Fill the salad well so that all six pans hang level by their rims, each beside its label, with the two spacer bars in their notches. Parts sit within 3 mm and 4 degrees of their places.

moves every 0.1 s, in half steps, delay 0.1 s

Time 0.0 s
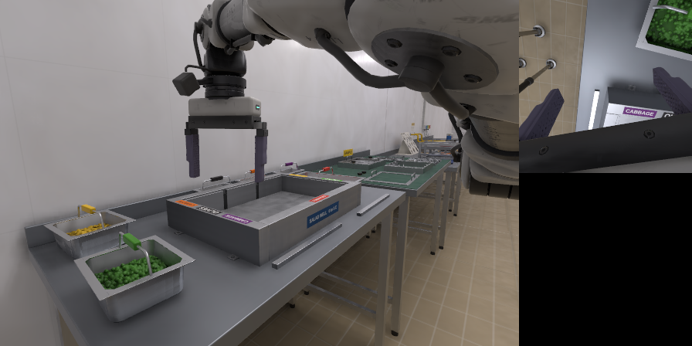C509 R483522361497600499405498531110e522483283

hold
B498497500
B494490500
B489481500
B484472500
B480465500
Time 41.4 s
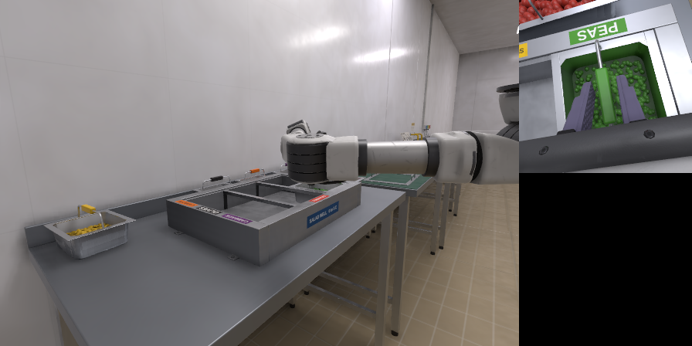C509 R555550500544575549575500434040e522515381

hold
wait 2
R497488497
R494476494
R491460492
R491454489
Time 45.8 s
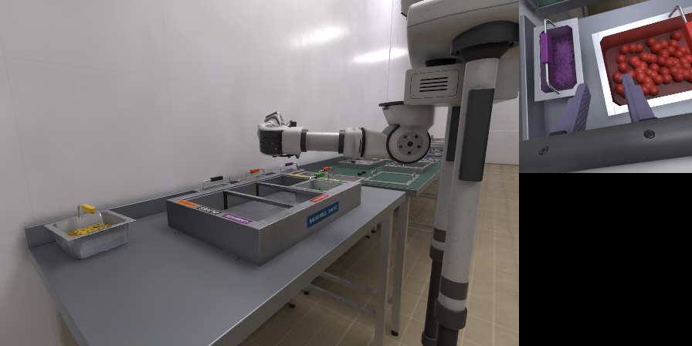C509 R539539577544575549575499434040e508510458

R496514574
R495516589501504499500
R494518596
R494516594503502500500
R495514586503502500500
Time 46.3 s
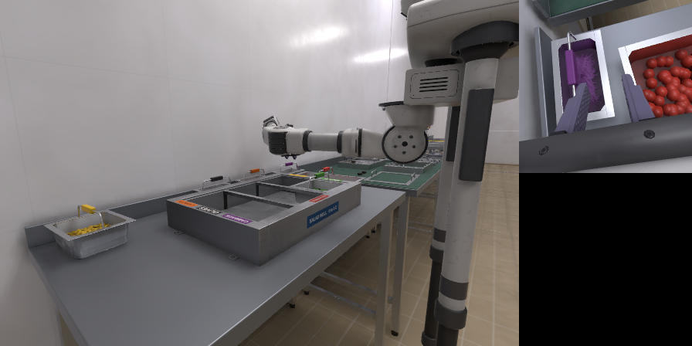C509 R538544599546574549573499432040e519512481

R496512571
R497510558503500500500
R497506538503500500500
R498502523
R497500511
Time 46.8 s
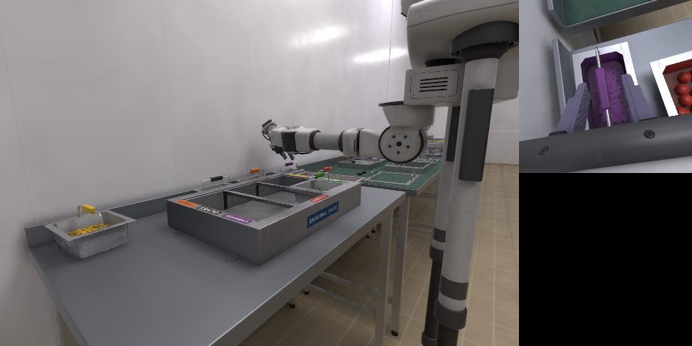C509 R537547611547573549572499431040e529512494

hold
hold
hold
R503514503
R504528507
R507540510
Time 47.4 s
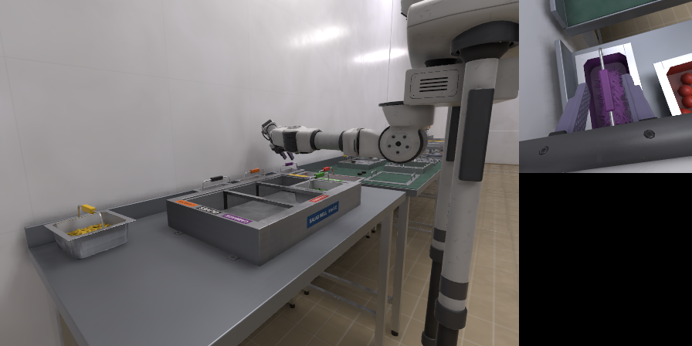C509 R537547612547573549572500431040e530512496

R506540511
R507538510
R506528508
R503516503
hold
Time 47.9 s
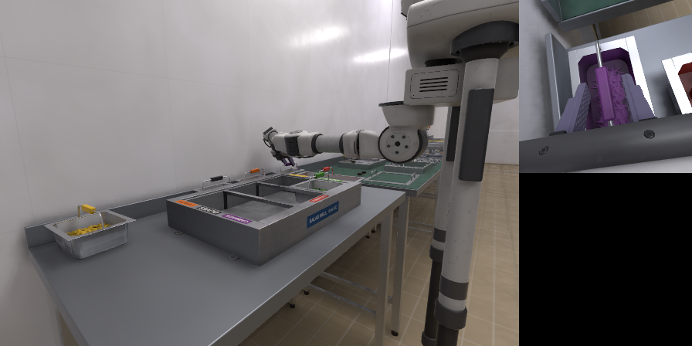C509 R539556615547573549572500431040e532517498

hold
R500500500500500500460
hold
hold
hold
hold
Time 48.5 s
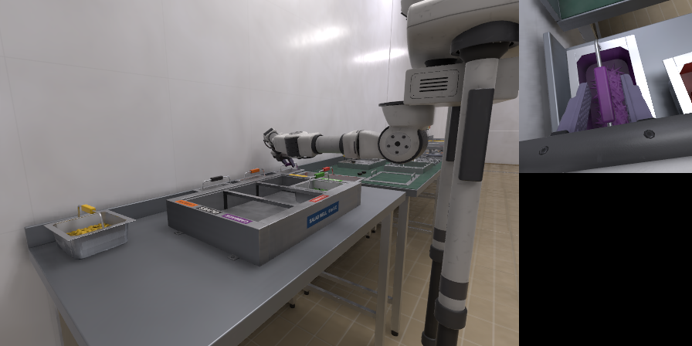C509 R539557615547573549572500431023e532517498

hold
hold
hold
R500482500
R499460499500498500500
R498426490500494500500
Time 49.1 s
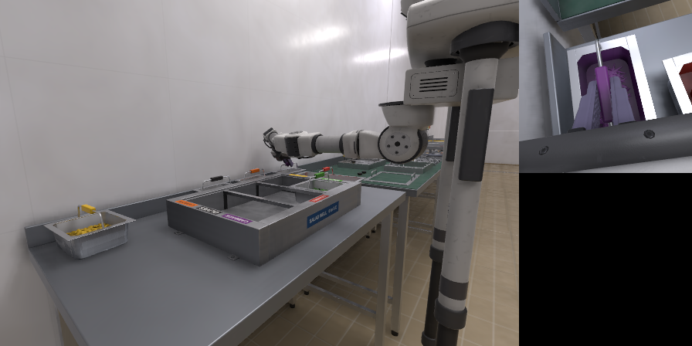C509 R539554615547573549572499431014e532515498

R494404478500488500500
R489402459500480500500
R483416442500470500500
R477440420500460500500
R472458402500452500500
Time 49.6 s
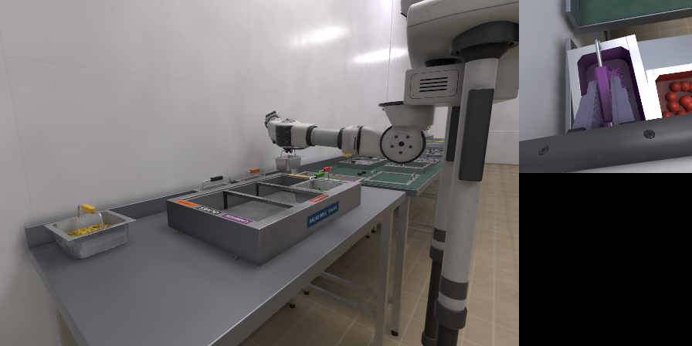C509 R536535606538574556583500445014e523507487

R472478390501446499500
R472490387501444499500
R472498385499444499500
R472500385499444499500
R473502383499444499500e502440391
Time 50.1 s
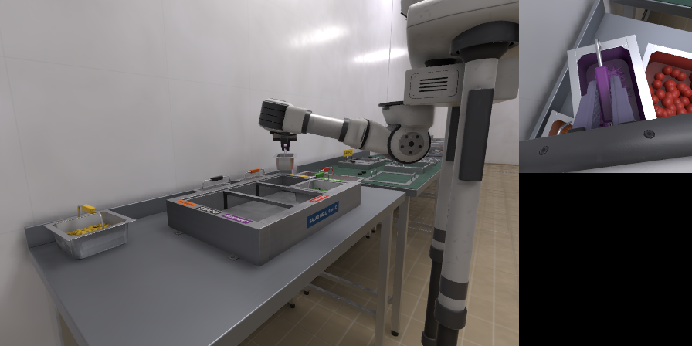C509 R528530579508573568599500489014e510492453

R470502383499444499500e501472401
R469500382499442499500e495506410
R468498383501442499500e502500416
R469498382501442499500e510492421
R469498382500442500500e507504429
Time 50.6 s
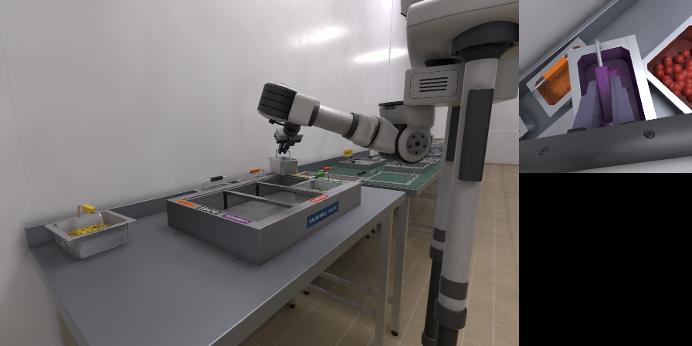C509 R521530550475573564593500537014e510484428

R469498379500442500500e508510433
R469498379500442500500
R469498376500442500500
R472496376500440500500e517496444
R472498376500440500500e512516447
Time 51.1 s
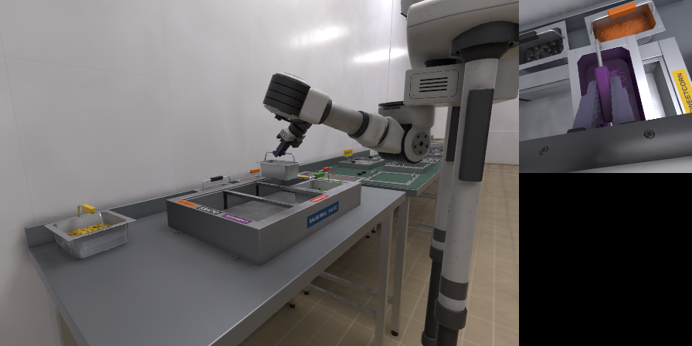C509 R514530519448573545565500576014e513483410

R472498376500440500500e514512447
R472498376499442499500
R475496373499442499500
R476498375500442500500
R477498373500440500500e544474442
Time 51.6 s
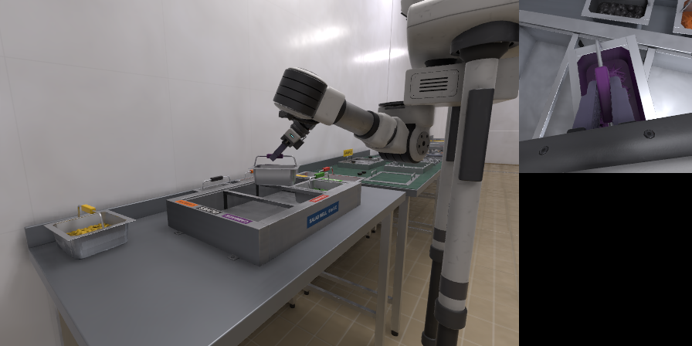C509 R506530485432573511515499599014e521483392

R477498373500440500500e548472444
R479496372499440499500e548480444
R480498373499442499500
R480498376500442500500
R482498377500442500500
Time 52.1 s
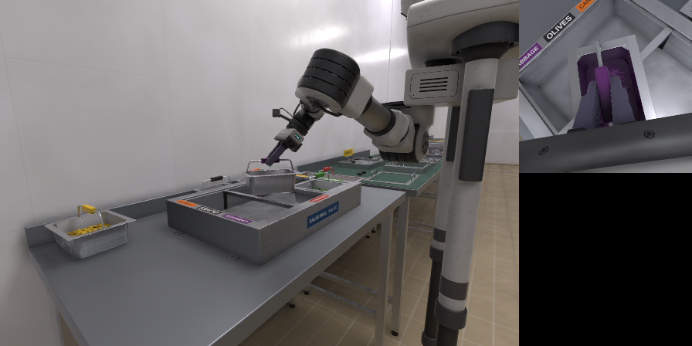C509 R502530457435573480471499596014e530479381

R483496382500444500500
R486496393499450499500
R488498408499456499500e543486466
R491498428500466500500e538482478
R495498445500474500500
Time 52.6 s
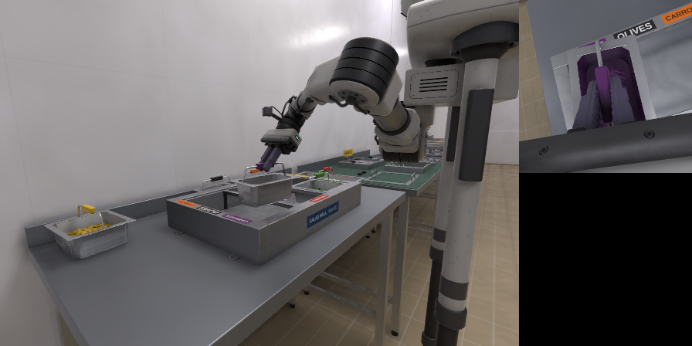C509 R498530430449573455433500574014e542478369

R496496463500482500500
R498498479500488500500
R500498492
hold
R500498500
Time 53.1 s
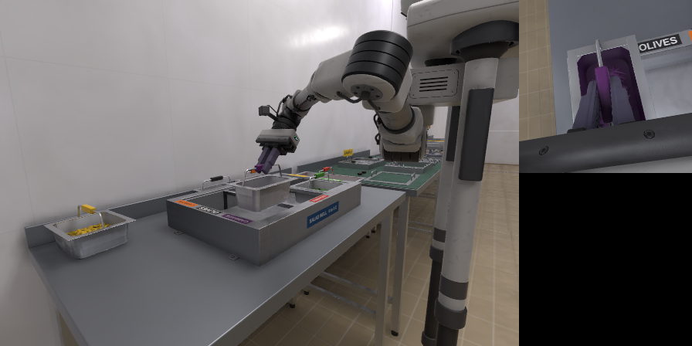C509 R497530423455573449425500566014e546477366

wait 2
R500510503
R500526503
R500544503
R500552503
R502556504
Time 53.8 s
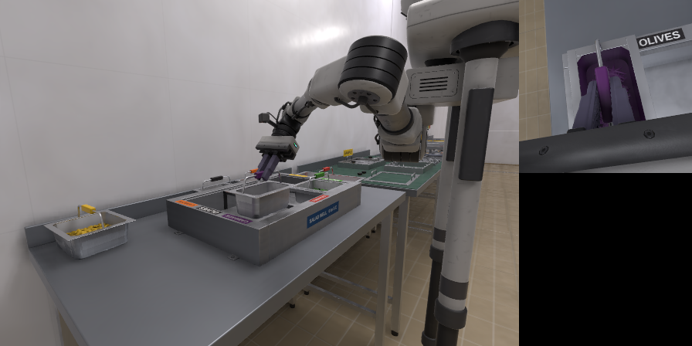C509 R497536424455573449425500566014e545478367

R500552506
R500544503
R500532503
R500522503
R500516503
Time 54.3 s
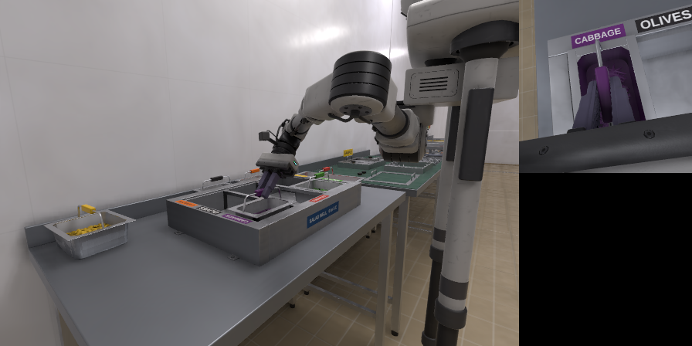C509 R497548425455573449425500566014e540483368

R501508499499500499500
R501504493
R501500490
R501500487
hold
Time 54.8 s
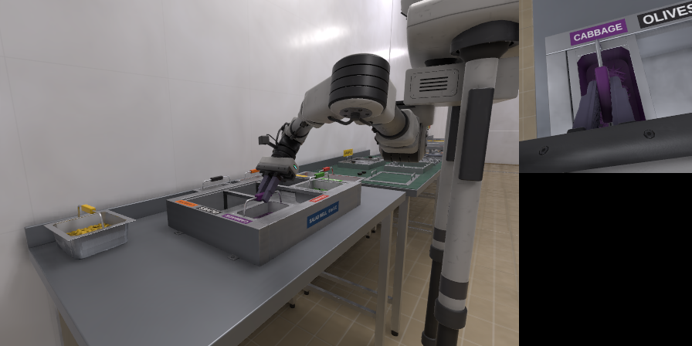C509 R498550424455574449425500566014e540485367

R498502493
R498502496
R499504499
hold
hold
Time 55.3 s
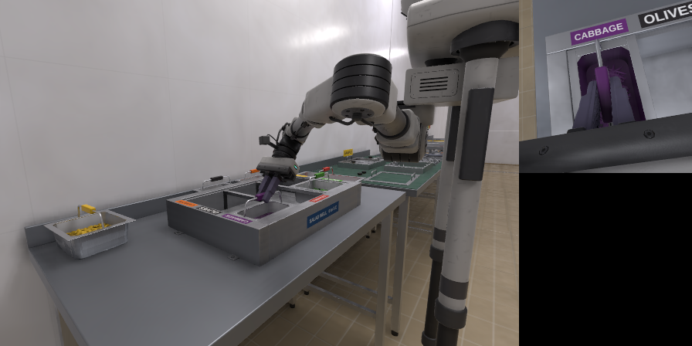C509 R498550424455573449425500566014e540485367

hold
R498502496500500500526
R498500496
hold
hold
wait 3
